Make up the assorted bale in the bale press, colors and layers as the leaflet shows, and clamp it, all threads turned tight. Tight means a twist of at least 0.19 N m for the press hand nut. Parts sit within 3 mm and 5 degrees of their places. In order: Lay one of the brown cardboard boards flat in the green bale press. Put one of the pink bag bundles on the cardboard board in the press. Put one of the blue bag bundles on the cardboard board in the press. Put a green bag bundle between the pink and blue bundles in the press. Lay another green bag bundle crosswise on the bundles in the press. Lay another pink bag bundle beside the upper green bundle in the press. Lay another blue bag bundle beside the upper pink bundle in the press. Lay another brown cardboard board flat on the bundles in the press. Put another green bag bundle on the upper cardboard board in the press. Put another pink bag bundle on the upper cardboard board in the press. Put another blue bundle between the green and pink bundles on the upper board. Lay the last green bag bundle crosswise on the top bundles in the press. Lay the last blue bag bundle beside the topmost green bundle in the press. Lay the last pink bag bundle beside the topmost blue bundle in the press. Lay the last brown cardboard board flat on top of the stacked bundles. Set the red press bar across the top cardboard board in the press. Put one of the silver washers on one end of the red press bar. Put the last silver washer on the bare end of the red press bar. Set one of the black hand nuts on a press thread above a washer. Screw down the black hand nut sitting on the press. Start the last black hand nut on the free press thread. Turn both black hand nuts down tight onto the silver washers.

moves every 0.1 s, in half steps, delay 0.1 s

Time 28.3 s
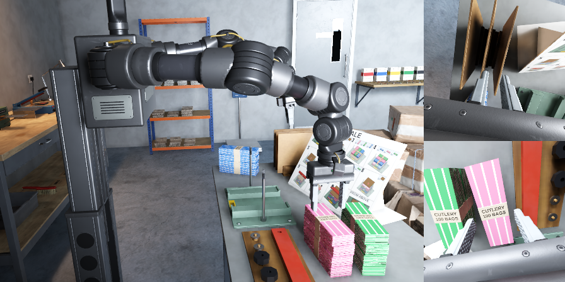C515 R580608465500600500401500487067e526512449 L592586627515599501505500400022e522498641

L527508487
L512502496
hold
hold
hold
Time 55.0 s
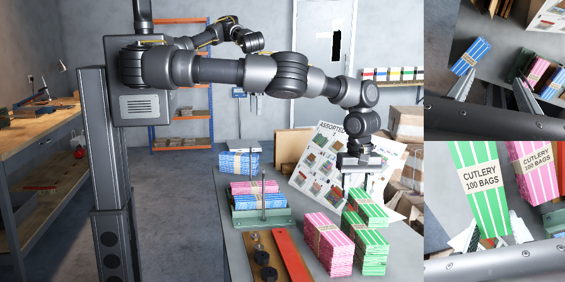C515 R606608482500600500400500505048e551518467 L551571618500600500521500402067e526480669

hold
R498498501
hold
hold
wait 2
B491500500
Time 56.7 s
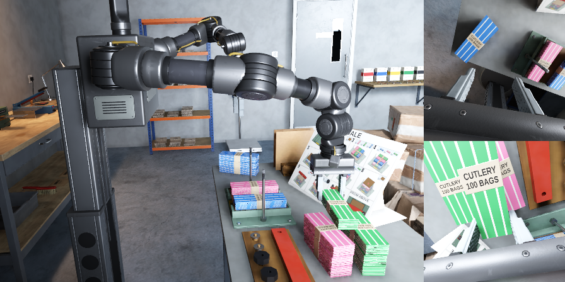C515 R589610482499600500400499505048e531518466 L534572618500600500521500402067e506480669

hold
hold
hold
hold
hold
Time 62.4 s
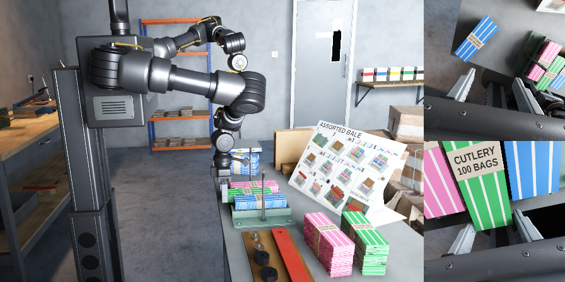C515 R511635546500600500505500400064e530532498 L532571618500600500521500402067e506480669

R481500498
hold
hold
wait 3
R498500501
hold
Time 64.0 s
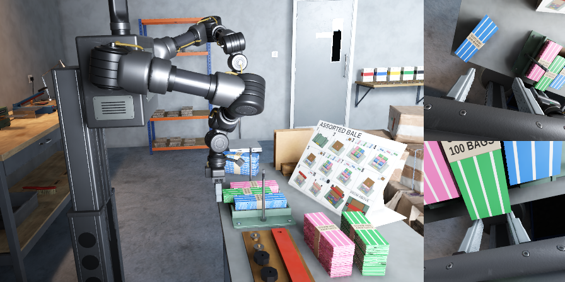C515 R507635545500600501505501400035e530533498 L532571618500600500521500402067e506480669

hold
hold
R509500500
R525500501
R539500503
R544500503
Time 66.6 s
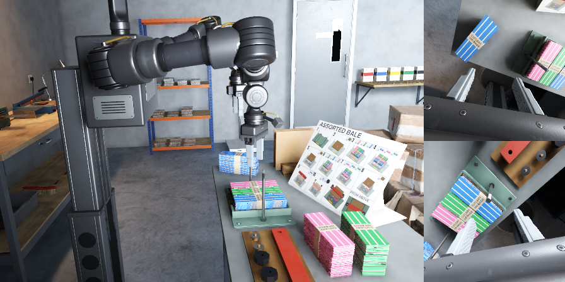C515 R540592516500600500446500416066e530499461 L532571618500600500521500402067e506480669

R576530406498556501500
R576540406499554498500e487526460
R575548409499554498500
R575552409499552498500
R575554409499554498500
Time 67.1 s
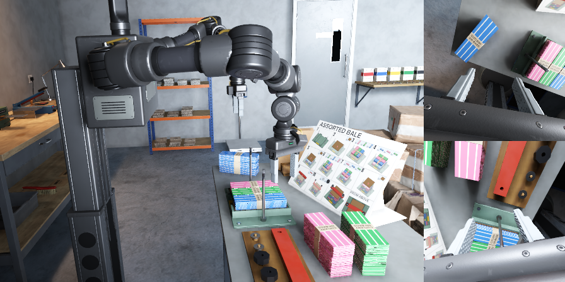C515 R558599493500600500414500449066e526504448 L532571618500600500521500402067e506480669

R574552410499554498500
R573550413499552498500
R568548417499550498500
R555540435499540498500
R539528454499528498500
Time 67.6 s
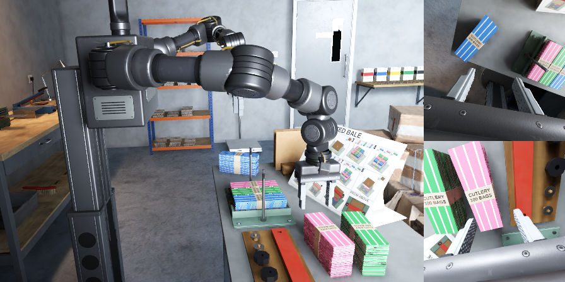C515 R576611471500600500400500491066e526515448 L532571618500600500521500402067e506480669

R522516478500514500500
hold
hold
R500498500499500498500
R500498500
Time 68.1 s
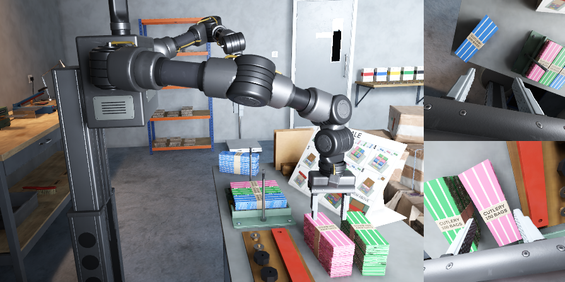C515 R581615465500600500400500504066e527519452 L532571618500600500521500402067e506480669

hold
hold
B503500500
B515500500
B531500500
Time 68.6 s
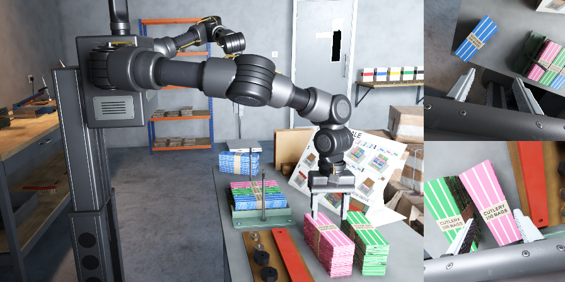C515 R581615465501600500400501505066e527519451 L532571618500600500521500402067e507480669

B542500500
B546500500
B543500499
B531500499
B514500500
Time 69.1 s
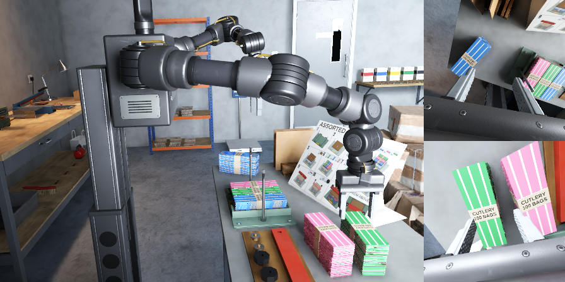C515 R603616466500600500400500505066e547519452 L554572618500600500521500402067e527480669

hold
hold
hold
hold
hold
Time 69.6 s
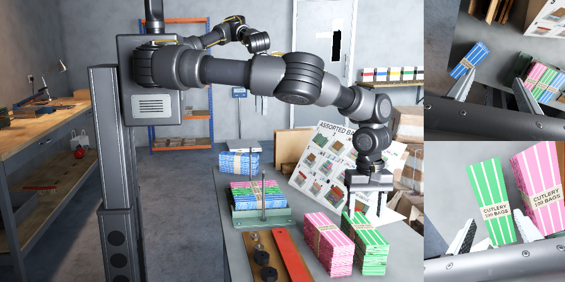C515 R605614465501600500400501505066e550518449 L555571618501600500521500402067e529480670

hold
hold
hold
hold
hold
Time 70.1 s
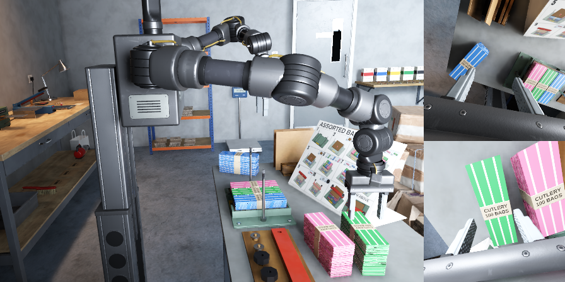C515 R607616466500600500400500505066e551519452 L558572619499600500521500402067e530480669

hold
R502518499500496500500
R506540499501494502500
R504552498501494502500
R499546498
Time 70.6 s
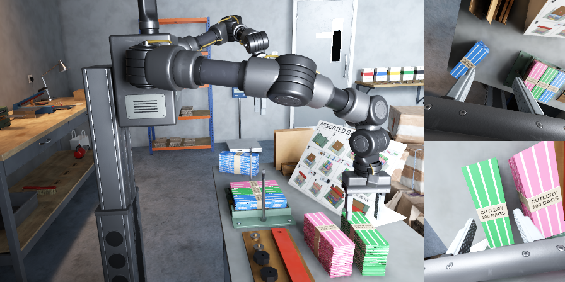C515 R605618466500600500400500503066e551521453 L556571618500600500521500402067e530480669

R495540498
R496534500 L496498500
R500522500
hold
hold
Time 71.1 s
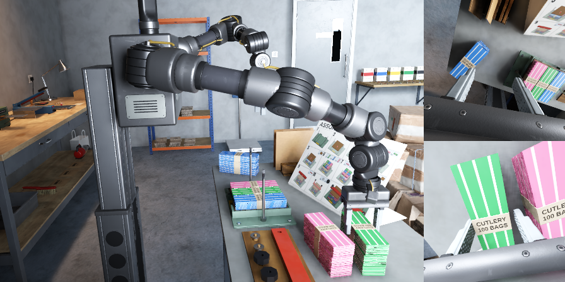C515 R605627465500600500400500501066e551528456 L555571618500600500521500402067e530480669

hold
hold
hold
R500500500
hold
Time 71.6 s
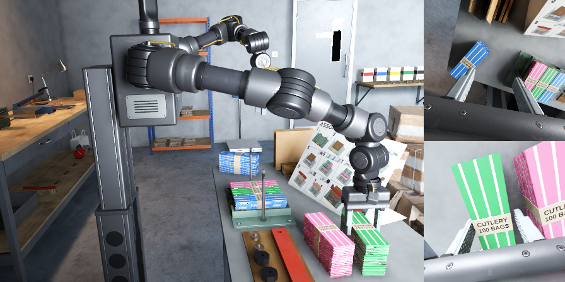C515 R605627465500600500400500501066e551528456 L556571618500600500521500402067e530480669

R503500501
hold
hold
hold
hold
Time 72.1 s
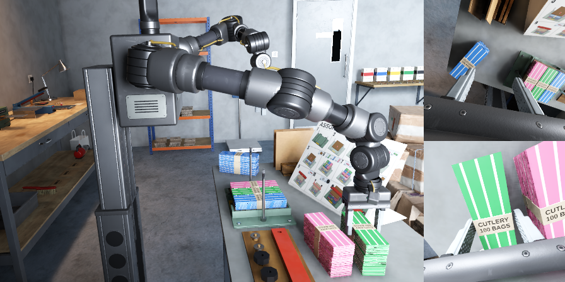C515 R605627465500600500400500501066e551528457 L556571618500600500521500402067e530480669

R500500500500500500481
hold
hold
hold
hold
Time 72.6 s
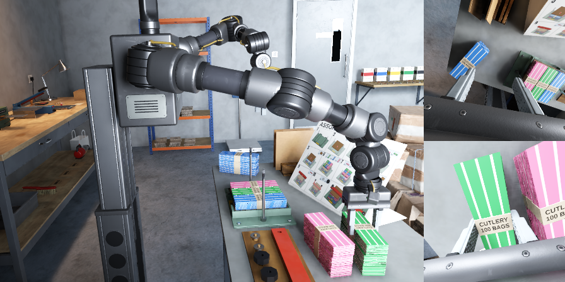C515 R605627465500600500400500501053e551528457 L556571618500600500521500402067e530480669

R498498501500500500493
R498484501
R500460500
R502442499
R499438498
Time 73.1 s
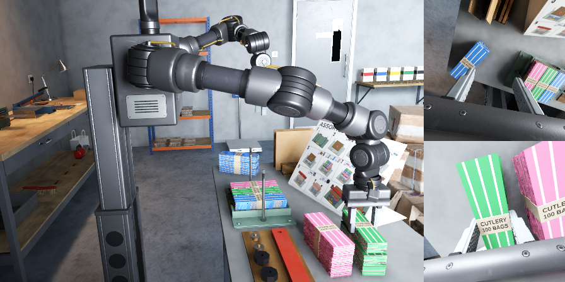C515 R605624465500600500400500501049e551526455 L556571618500600500521500402067e530480669

R498452501500500500506
R498472501
hold
hold
hold
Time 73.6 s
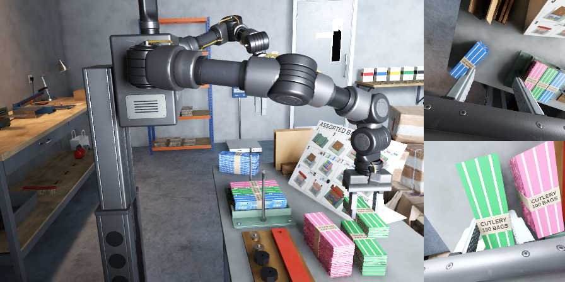C515 R605615465500600500400500501049e551520452 L556571618500600500521500402067e530480669

hold
hold
B496500500
B484500500
B468500500
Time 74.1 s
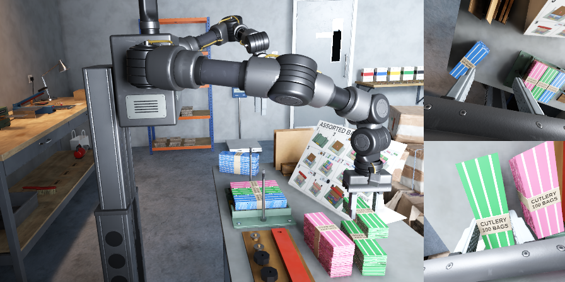C515 R605615465500600500400500501049e550520452 L555572618500600500521500402067e530480669

B456500500
B452500501
B457500501
R491494500 B469500500
B485500500
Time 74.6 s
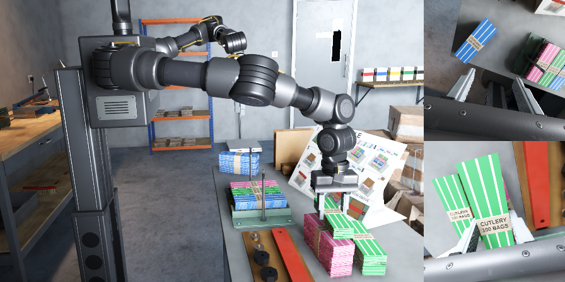C515 R581614465501600500400501501049e530519451 L531570618501600500521500402067e509480669

hold
hold
hold
hold
hold
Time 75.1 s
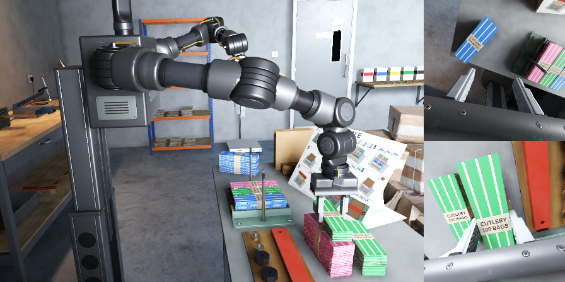C515 R583616465499600500400499501049e527520452 L533572618499600500521500402067e506481669

hold
hold
hold
hold
hold
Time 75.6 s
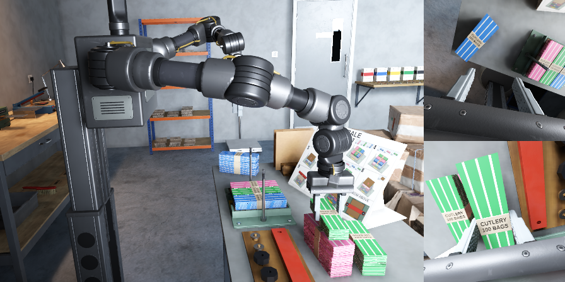C515 R581615465500600500400500501049e526520451 L531572618500600500521500402067e505480669

hold
R486486525 L494520510500510500500
R485482555 L500550522500520500500
R480474586500498500500 L506584539500532500500
R476470608 L509604549500540500500
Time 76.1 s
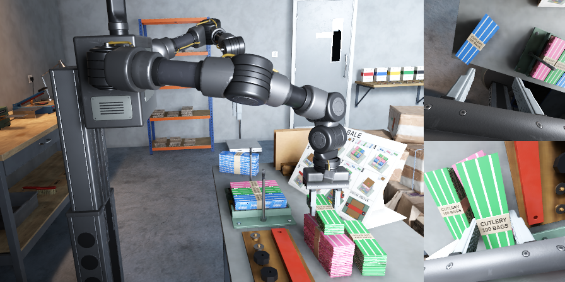C515 R579613470501600500400501501049e526519451 L531577620500600500513500401067e506483670

R469464618500496500500 L506614553500544500500
R465460618e517476543 L504614554500544500500e497568521
R464460616501496502500e518464554 L503610552499544498500e495568521
R466462615e518464563 L503606547499542498500e488576526
R468464616e517462570 L503588538499536498500e487572522
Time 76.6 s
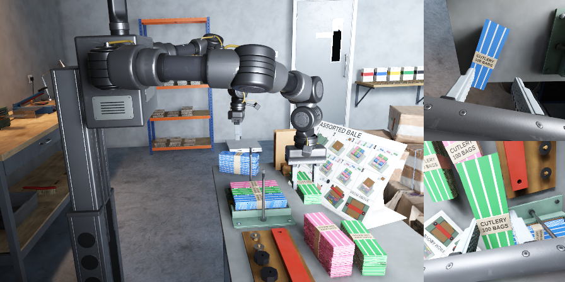C515 R571605498500600500400500499049e529513459 L533604632500600500477500403067e506500675

R468464616500498500500e512464574 L503564530500526500500
R467464617500496500500e511468580 L504532516
R466464615e508466583 L499512507502506499500
R467460614500496500500e503460592
R467466614e500472594
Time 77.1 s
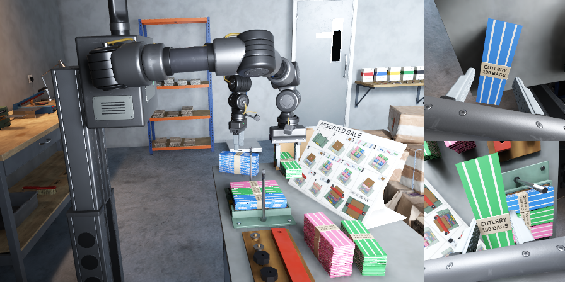C515 R564596526500600500400500497049e532505477 L533615638500600500462500407067e504510678

R468482612e496490591
R473506603501498502500e494506583
R481554565
R491594527
R498618501
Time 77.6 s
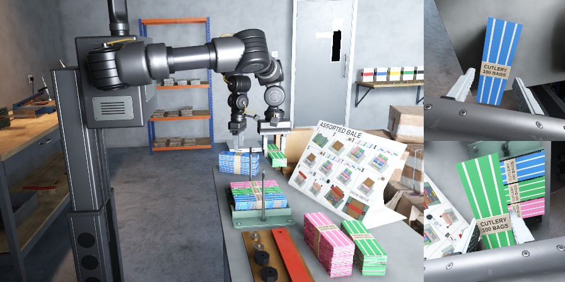C515 R558599548499600499400499495049e532504498 L533615638500600500462500407067e504511678

R502622495
R501600497
R500572500
R498538501
hold
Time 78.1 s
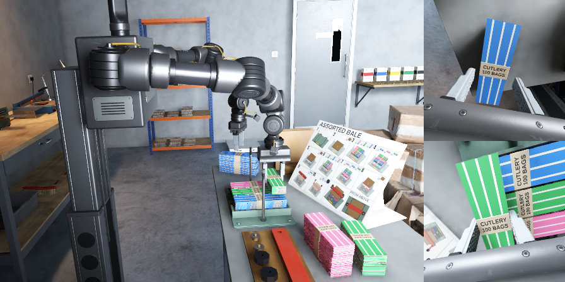C515 R558623548499600500400499495049e531522503 L533615637500600500462500407067e504510678

R499500498
hold
hold
R500506500
R501514502499500498500
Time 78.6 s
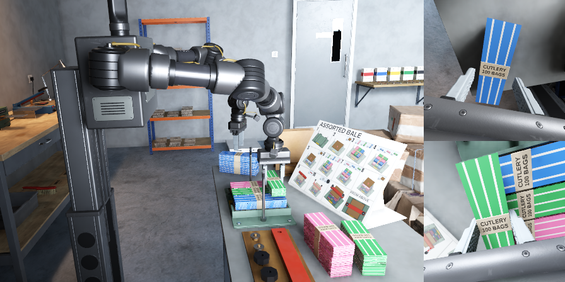C515 R558623548500600500400500495049e530524503 L533615637500600500462500407067e504510678

R498518501
R500516500
hold
hold
hold
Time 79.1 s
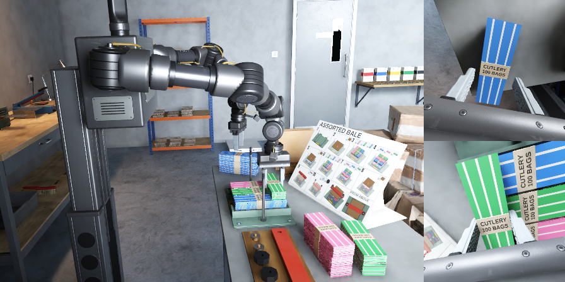C515 R558627548500600500400500495049e530526504 L533615637500600500462500407067e504510678

hold
hold
R499502498500500500518
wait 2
R500500500
hold
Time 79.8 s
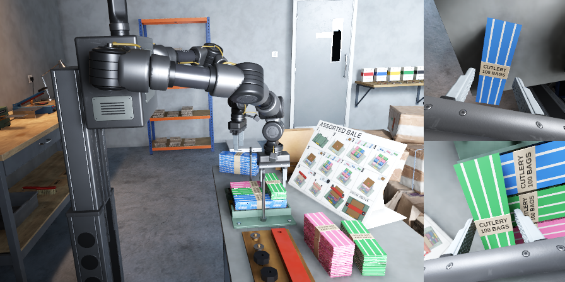C515 R558627548500600500400500495067e530526504 L533615637500600500462500407067e504511678

hold
R500486500
R500462496
R508450471
R519460435500498500500
R528478399
R533488383500496500500
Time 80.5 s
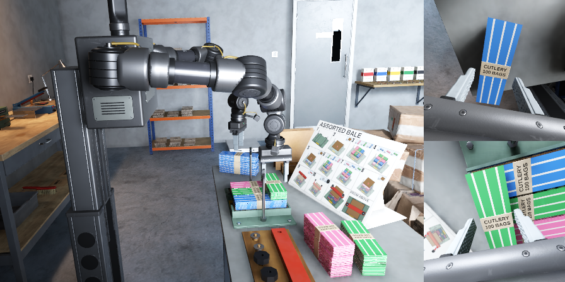C515 R559620543501600500400501494067e532521497 L533615638500600500462500407067e504510678

R533492381
R532494384
R532494384500498500500
R533494386500496500500e492482426
R532492384
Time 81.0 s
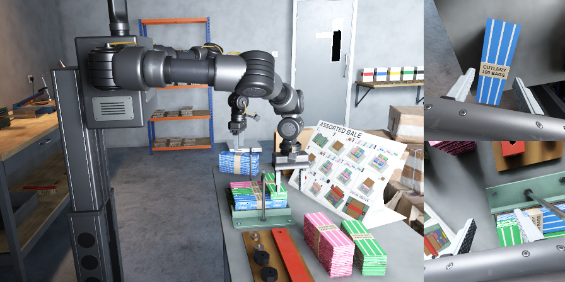C515 R567618515501600500400501492067e532517475 L533615637500600500462500407067e504510678

R532492384500498500500
R532494384500498500500
R533494383500496500500
R533494386
R532494388500498500500
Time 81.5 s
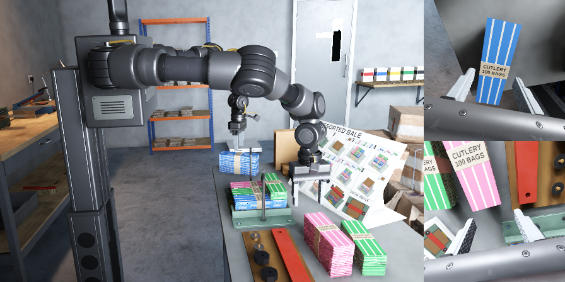C515 R575616487500600500401500489067e529515459 L533615637500600500462500407067e504510678

R527494402500498500500
R521494420
R514496448
R506498477
hold
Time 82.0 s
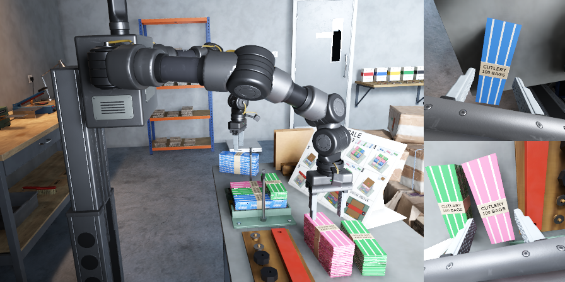C515 R581615466500600501401500488067e527515453 L533615637500600500462500407067e504510678

hold
hold
hold
hold
R500520500500496500500
R500540500500492500500
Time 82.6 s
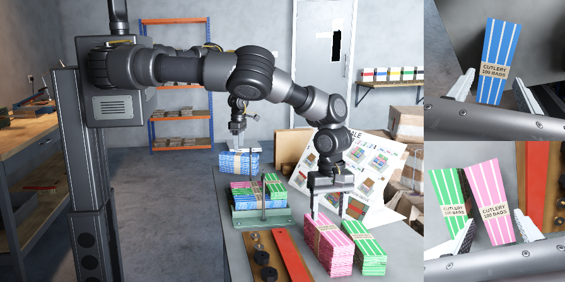C515 R581615465500600500401500488067e527515453 L533615637500600500462500407067e504510678

R500554500500492500500
R500546500
R500530500
hold
hold
